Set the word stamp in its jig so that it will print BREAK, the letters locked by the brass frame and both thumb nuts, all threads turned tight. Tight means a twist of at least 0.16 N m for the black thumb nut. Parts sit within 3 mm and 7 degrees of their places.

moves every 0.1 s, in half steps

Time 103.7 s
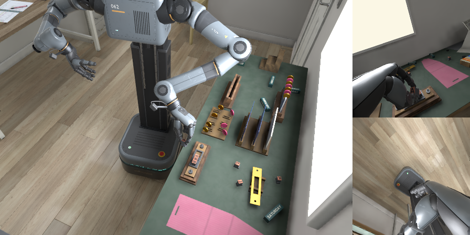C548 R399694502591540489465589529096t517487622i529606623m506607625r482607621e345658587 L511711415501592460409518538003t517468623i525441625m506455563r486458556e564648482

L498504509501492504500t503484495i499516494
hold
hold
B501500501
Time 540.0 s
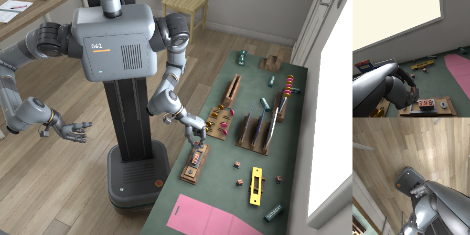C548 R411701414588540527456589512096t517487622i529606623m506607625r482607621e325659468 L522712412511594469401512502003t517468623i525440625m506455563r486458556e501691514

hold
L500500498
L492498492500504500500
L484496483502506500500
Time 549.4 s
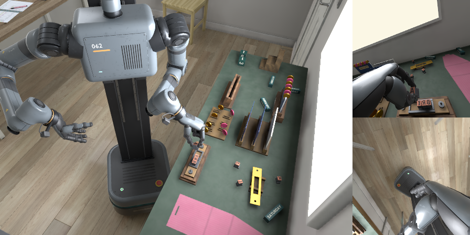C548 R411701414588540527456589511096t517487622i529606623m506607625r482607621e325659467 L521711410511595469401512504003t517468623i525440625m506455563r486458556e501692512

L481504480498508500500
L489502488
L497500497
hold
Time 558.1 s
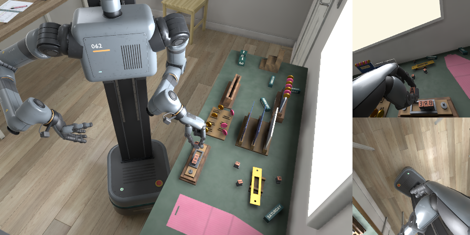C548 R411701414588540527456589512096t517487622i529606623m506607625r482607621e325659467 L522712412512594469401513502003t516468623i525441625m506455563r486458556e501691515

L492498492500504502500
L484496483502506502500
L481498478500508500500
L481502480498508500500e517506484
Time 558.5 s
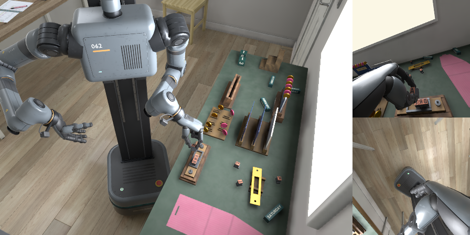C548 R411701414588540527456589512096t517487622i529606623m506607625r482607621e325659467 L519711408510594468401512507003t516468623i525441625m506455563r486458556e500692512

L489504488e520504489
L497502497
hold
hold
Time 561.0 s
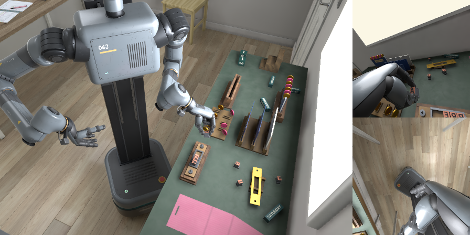C548 R424701410582540542455589504096t517487622i529606623m506607625r482607621e330659448 L534712427516594471402512485003t517468623i525441625m506455563r486458556e496691524

L500500500500500498500
hold
hold
B500500498
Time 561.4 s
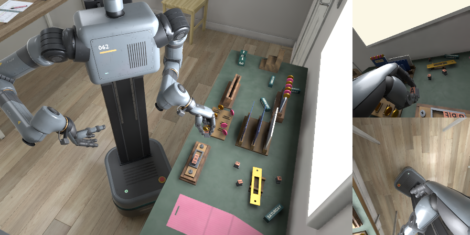C548 R424701410582540542455589504096t517487622i529606623m506607625r482607621e330659448 L534712427517594471402513485003t517468623i525441625m506455563r486458556e497691525

B500500488
B500500471
R498500500 B500500454
L498498498t503485495 B500500447
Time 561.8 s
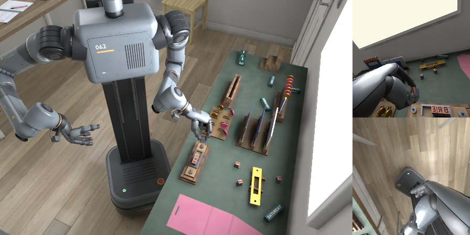C548 R417701412585540534455589508096t517487622i529606623m506607625r482607621e327659456 L528712419514594470401513495003t517468623i525441625m506455563r486458556e499691520

B500500452
B500500468
B500500488
R504500499 L502502502
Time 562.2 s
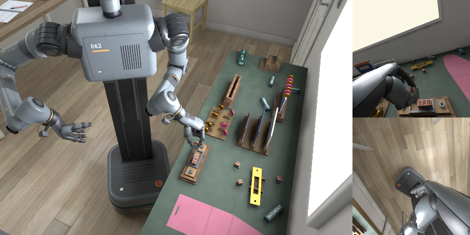C548 R410701414588540526456589512096t517487622i529606623m506607625r482607621e325659469 L521712411512594469401513503003t517468623i525441625m506455563r486458556e503691513

hold
hold
L500498500
hold
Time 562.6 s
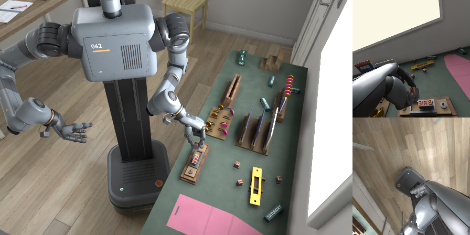C548 R411701414588540527456589512096t517487622i529606623m506607625r482607621e325659468 L522712412512594469401513502003t517468623i525441625m506455563r486458556e503691514

hold
L500500498
L492498492500504502500
L484496483502506502500
L481500480500506500500
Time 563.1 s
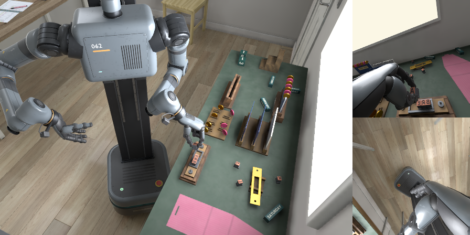C548 R411701414588540527456589512096t517487622i529606623m506607625r482607621e325659468 L520711410510595469401512505003t517468623i525441625m506455563r486458556e502692512

L481504480498508500500
L489502488
hold
hold
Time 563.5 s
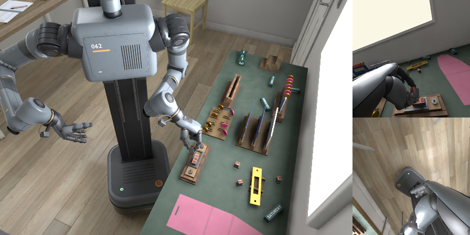C548 R411701414588540527456589512096t517487622i529606623m506607625r482607621e325659468 L518712407509594468401512508003t517468623i525441625m506455563r486458556e502693510

hold
L500500500
B500500505
B500500520
B500500539
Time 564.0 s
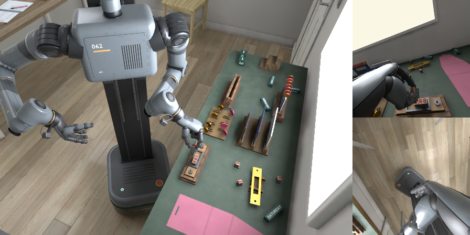C548 R413701413587540530456589510096t517487622i529606623m506607625r482607621e325659465 L520712410510594468401512505003t517468623i525441625m506455563r486458556e502693511

L502500502 B500500551
R504500499 B500500551
B500500540
B500500522
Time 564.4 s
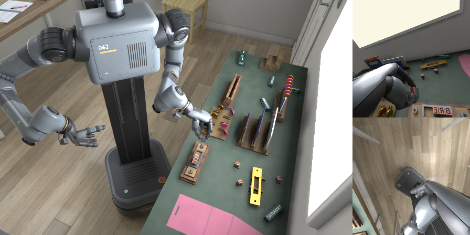C548 R425701410582540542455589504096t517487622i529606623m506607625r482607621e329660448 L531712422514594470401512491003t517468623i525441625m506455563r486458556e497693520

hold
R496500501 L498500498
hold
hold
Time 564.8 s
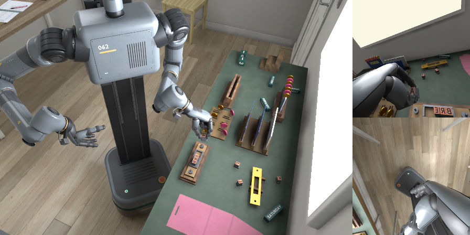C548 R424701410582540542455589504096t517487622i529606623m506607625r482607621e330659448 L530712422515594470401512491003t517468623i525441625m506455563r486458556e497693521

hold
hold
hold
L507498511500496500500
L513496520502494500500
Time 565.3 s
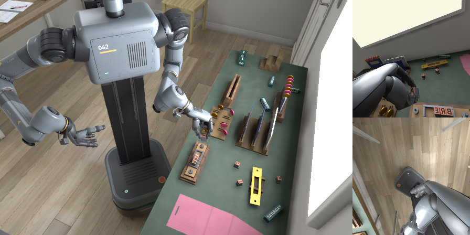C548 R424701410582540542455589504096t517487622i529606623m506607625r482607621e330659448 L531712423515594470401512490003t517468623i525441625m506455563r486458556e497693521

L516500525502492500500
L516502523500492498500
L509502514
hold
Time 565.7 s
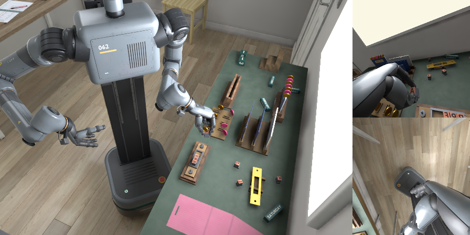C548 R424701410582540542455589504096t517487622i529606623m506607625r482607621e330659448 L534712427517594471402513485003t517468623i525441625m506455563r486458556e496691524

hold
hold
B500500495
B500500480
B500500462
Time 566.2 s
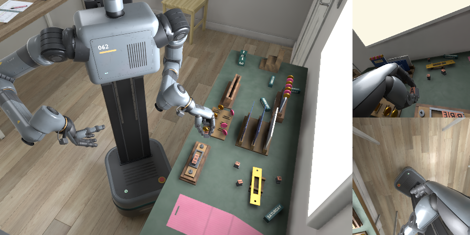C548 R423701410582540540455589505096t517487622i529606623m506607625r482607621e329659450 L533712425516594471402513487003t517468623i525441625m506455563r486458556e497691523

R498500500 L498498498 B500500449
R496500501 B500500449
B500500459
B500500478
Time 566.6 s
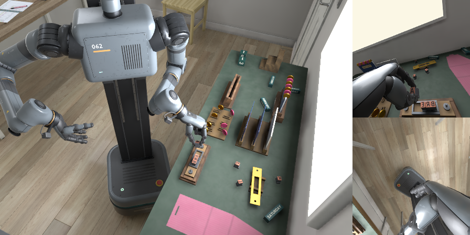C548 R411702414588540528456589511096t517487622i529606623m506607625r482607621e325659467 L522712413512594469401513501003t517468623i525441625m506455563r486458556e502691514

R504500499
L502502502
hold
hold
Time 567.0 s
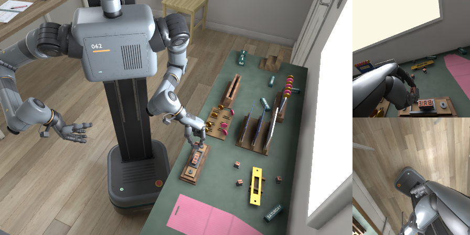C548 R411702414588540527456589512096t517487622i529606623m506607625r482607621e325659468 L522712412512594469401513502003t517468623i525441625m506455563r486458556e502691514

hold
hold
L502500500
hold
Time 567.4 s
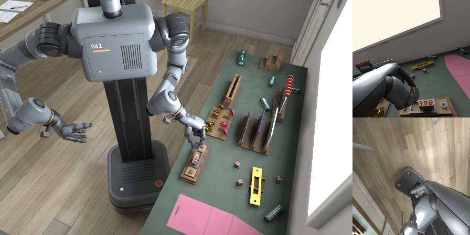C548 R411702414588540527456589512096t517487622i529606623m506607625r482607621e325659468 L522712412512594469401513502003t517468623i525441625m506455563r486458556e502691514

hold
L498500498
L492498492500504502500
L484496483500506502500
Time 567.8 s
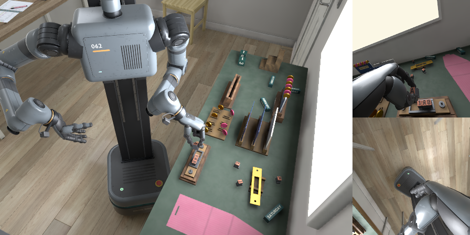C548 R411702414588540527456589512096t517487622i529606623m506607625r482607621e325659468 L521712411511594469401512504003t517468623i525441625m506455563r486458556e502691513

L481498480500508500500
L481502482500508500500
L489502488
hold
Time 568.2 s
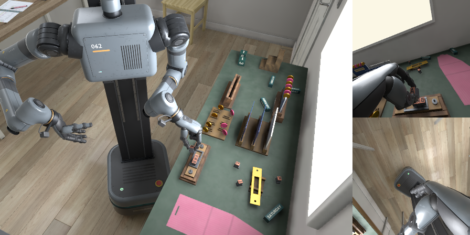C548 R411702414588540527456589512096t517487622i529606623m506607625r482607621e325659468 L518712407509594468401512508003t517468623i525441625m506455563r486458556e502693510

L500500500
hold
B500500502
B500500512
B500500529
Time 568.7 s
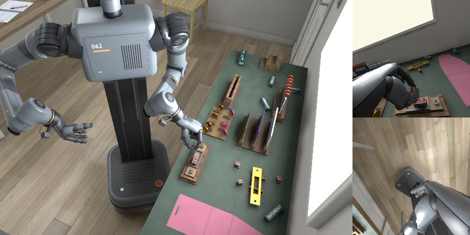C548 R412702413587540529456589511096t517487622i529606623m506607625r482607621e325659467 L519712409510594468401512506003t517468623i525441625m506455563r486458556e501693511

R502500500 L502500502 B500500546
B500500553
B500500547
B500500532
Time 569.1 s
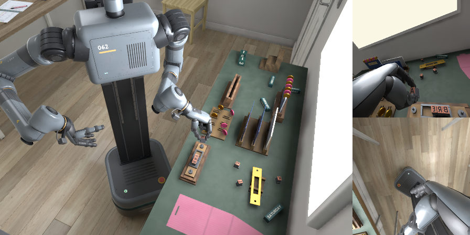C548 R424702410582540541455589504096t517487622i529606623m506607625r482607621e329659450 L530712421514594470401512492003t517468623i525441625m506455563r486458556e497693520

hold
hold
L498500498
hold
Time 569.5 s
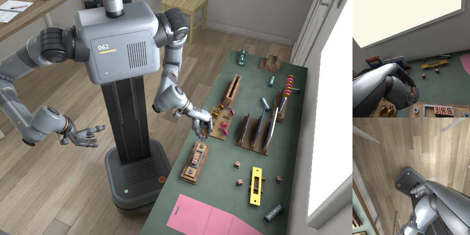C548 R424702410582540542455589504096t517487622i529606623m506607625r482607621e330659448 L530712422515594470401512491003t517468623i525441625m506455563r486458556e496693521

hold
hold
hold
L500500502
L507498511500496500500
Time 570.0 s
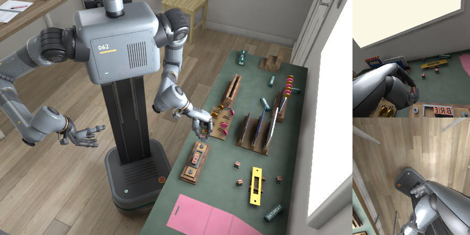C548 R424702410582540542455589504096t517487622i529606623m506607625r482607621e330659448 L530712422515594470401512491003t517468623i525441625m506455563r486458556e496693521

L513496520500494500500
L516498523500492500500
L516502523500492500500
L509502514
